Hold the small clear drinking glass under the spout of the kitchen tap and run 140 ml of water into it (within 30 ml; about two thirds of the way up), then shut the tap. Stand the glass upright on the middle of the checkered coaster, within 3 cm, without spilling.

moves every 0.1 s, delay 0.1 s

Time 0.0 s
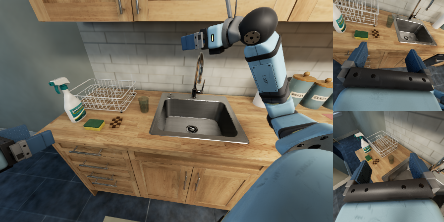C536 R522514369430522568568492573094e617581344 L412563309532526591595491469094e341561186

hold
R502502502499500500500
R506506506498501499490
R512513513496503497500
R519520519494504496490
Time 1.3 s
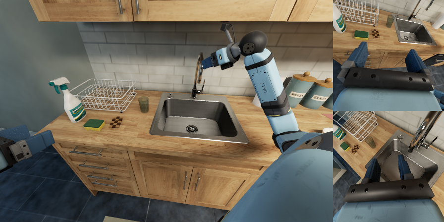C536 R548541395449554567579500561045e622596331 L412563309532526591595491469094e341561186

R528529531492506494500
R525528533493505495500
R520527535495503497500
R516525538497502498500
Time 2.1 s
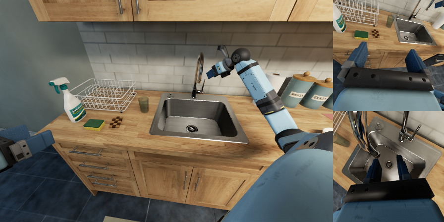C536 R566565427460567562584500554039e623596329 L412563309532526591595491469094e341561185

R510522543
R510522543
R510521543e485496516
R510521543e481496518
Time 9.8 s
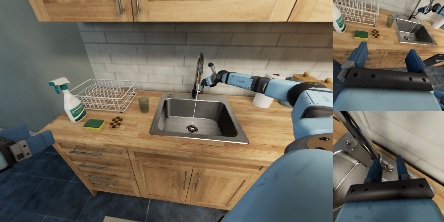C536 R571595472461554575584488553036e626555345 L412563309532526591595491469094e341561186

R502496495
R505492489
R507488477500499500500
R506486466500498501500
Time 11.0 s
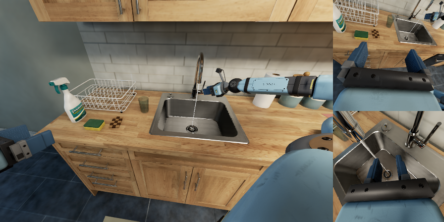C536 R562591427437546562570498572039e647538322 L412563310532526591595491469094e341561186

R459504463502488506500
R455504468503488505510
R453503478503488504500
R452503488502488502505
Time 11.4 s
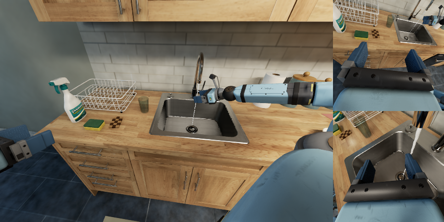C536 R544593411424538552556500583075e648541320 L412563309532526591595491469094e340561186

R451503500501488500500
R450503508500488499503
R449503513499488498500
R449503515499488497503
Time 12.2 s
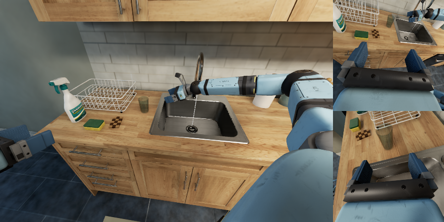C536 R499595419412542521523499597090e620547351 L412563309532526591595491469094e341561186

R453503514499489497500
R458502513500491497504
R470501509500494498500
R482500505500496499500
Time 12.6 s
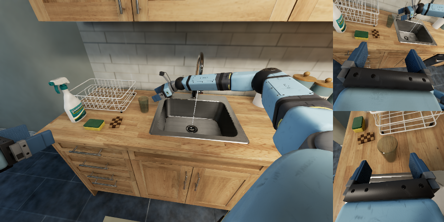C536 R480596425412546507508500600094e599548362 L412563309532526591595491469094e341561185

R492500502
hold
hold
R500500500500500500500
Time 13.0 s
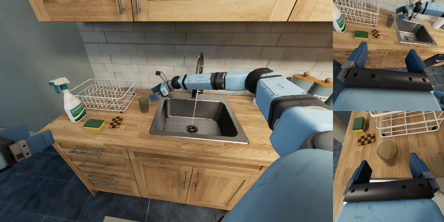C536 R476596426412547505505500600094e593549364 L412563309532526591595491469094e341561185

R499501500
R497505500500500502500
R492510500500500505500
R485519500500500509500
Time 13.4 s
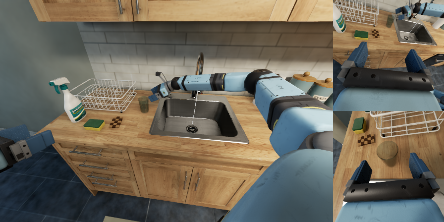C536 R475598426411545504505500600094e593550365 L412563310532526591595491469094e341561186

R479526500500500513500
R477528500500500512500
R477525500501501509500
R479518500501501506500
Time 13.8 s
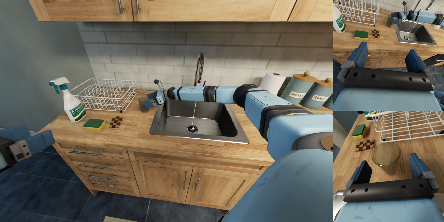C536 R466609426405530504505500600094e586565364 L412563309532526591595491469094e341561185

R482513500500500503500
R487508500
R492505500
R497502500
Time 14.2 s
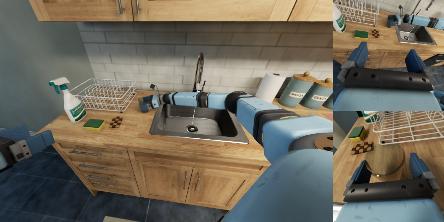C536 R459614427403526505505500600094e579573364 L412563309532526591595491469094e341561185

hold
R500500500500500500492
hold
hold
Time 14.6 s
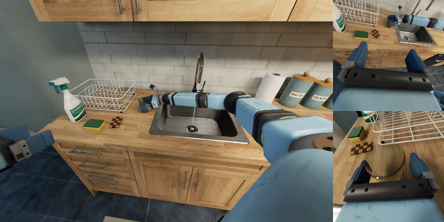C536 R459614427403526505505500600092e578574364 L412563309532526591595491469094e341561186

R500500499500500500492
hold
R500500500500500500492
hold
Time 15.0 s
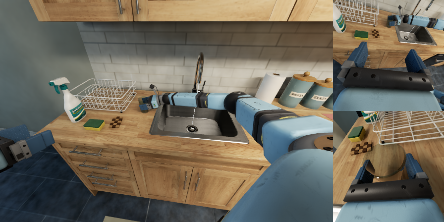C536 R459614427403526505505500600070e578574364 L412563309532526591595491469094e341561186

R499500500500500500492
hold
R500500500500500500492
hold
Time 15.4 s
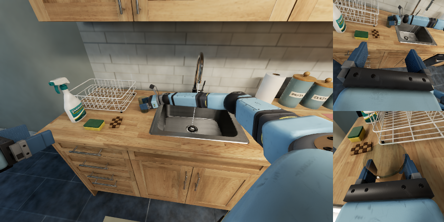C536 R458614427403526505505500600064e578574364 L412563309532526591595491469094e341561186

hold
R500499500
R501492500
R502483500
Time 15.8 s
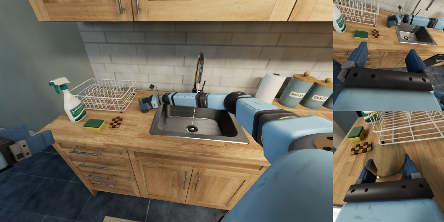C536 R458614426403526505505500600064e578574364 L412563309532526591595491469094e341561185

R503479500e505484504
R502480500
R501488500
hold
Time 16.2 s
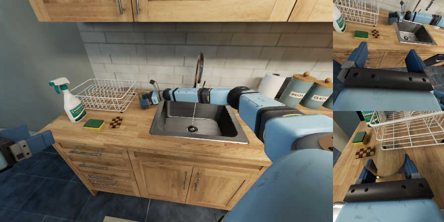C536 R459606427403526505505500600064e580568365 L412563309532526591595491469094e341561186

R500499500
hold
hold
hold
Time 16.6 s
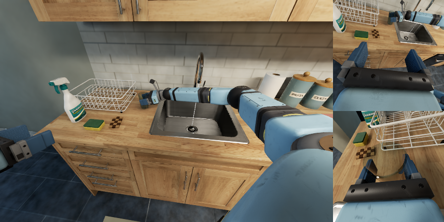C536 R459606426403526505505500600064e581568365 L412563309532526591595491469094e341561185

R506499499
R514499497500501500500
R526497494500502500500
R536496490500502500500
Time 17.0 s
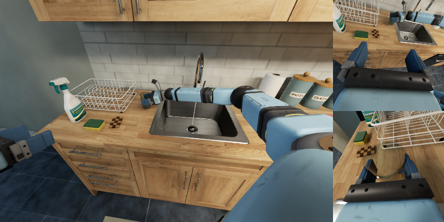C536 R464605425404526506506500600064e584567364 L412563309532526591595491469094e341561185

R544496489500503500500
R547496488500503500500
R548496487500503500500
R548495487500503501500
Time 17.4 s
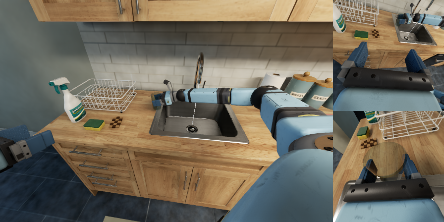C536 R483604420404526511511500599064e602564359 L412563309532526591595491469094e341561185

R549496487500502500500
R549496488500502500500
R548495488500503500500
R548496487500503500500
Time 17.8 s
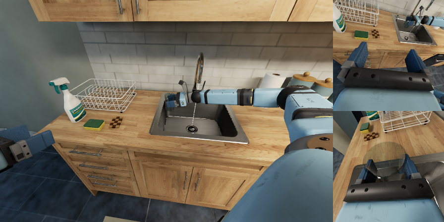C536 R505602414405526515516500599064e621560348 L412563309532526591595491469094e341561185

R548496487500503500500
R548496489500503500500
R548496493500504500500
R548497498500505501500
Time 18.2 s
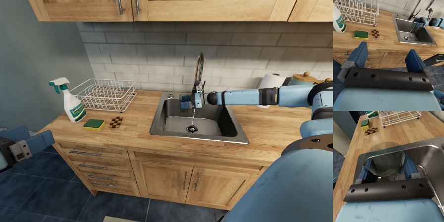C536 R526600409406526520521500598064e635550337 L412563309532526591595491469094e341561185

R548498506500507500500
R547500512500508500500
R543500515500508500500
R538500516500508500500e508493489
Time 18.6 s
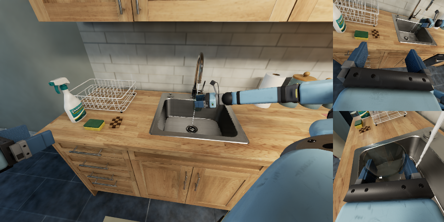C536 R547600412408526530532500595064e642541328 L412563309532526591595491469094e341561185

R527500512500506500500
R516499508500504500500
R507499504
R502500501500501500500
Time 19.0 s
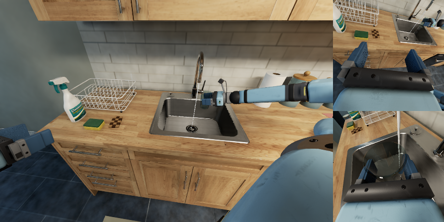C536 R558599416411526538539500592064e645537325 L412562309532526591595491469094e340560186

hold
hold
R496499505
R490499512
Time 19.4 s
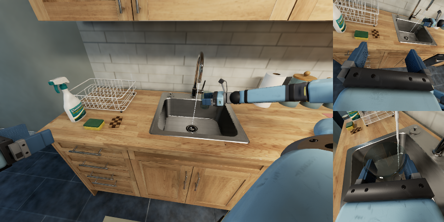C536 R558599417411526538539500592064e645537325 L412562309532526591595491469094e340560186

R484500520
R480500525
R483499522
R488499515
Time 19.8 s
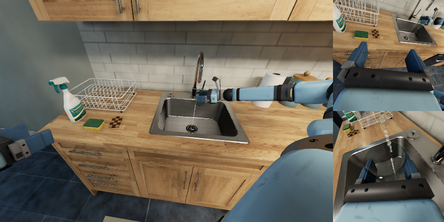C536 R551599426411526538539500592064e641543330 L412562309532526591595491469094e340560185

R494499507
hold
hold
hold
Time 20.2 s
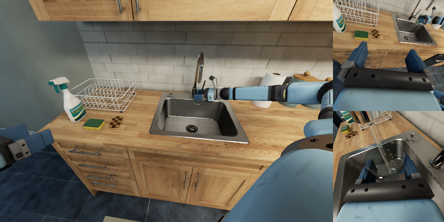C536 R548599429411526538539500592064e638547333 L412562309532526591595491469094e340560186

hold
hold
R501499499
hold
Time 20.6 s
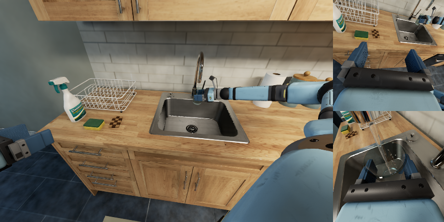C536 R549599429411526538539500592064e638546333 L412562309532526591595491469094e340560185

hold
hold
hold
hold
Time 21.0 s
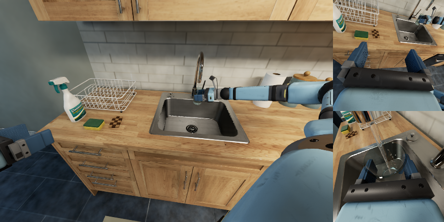C536 R549599428411526538539500592064e638546333 L412562309532526591595491469094e340560185

hold
hold
hold
hold
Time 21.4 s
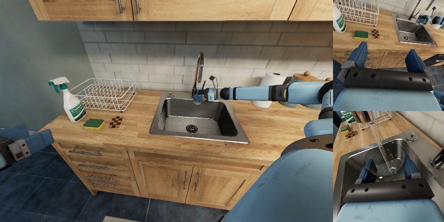C536 R549599428411526538539500592064e638546333 L412562309532526591595491469094e340560186

hold
hold
hold
hold
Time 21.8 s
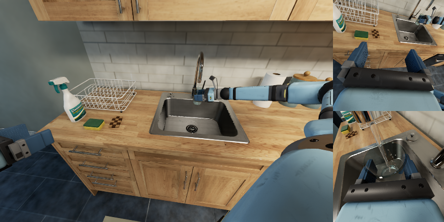C536 R549599428411526538539500592064e638546333 L412562309532526591595491469094e340560186

hold
hold
hold
hold
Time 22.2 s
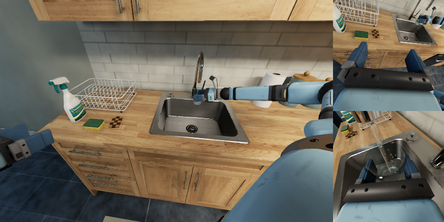C536 R549599428411526538539500592064e638546333 L412562309532526591595491469094e340560186

hold
hold
hold
hold
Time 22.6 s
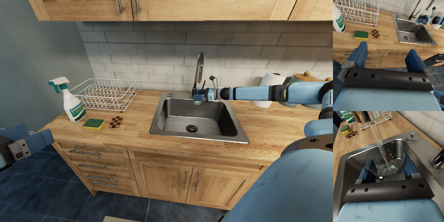C536 R549599428411526538539500592064e638546333 L412562309532526591595491469094e340560186

hold
hold
hold
hold
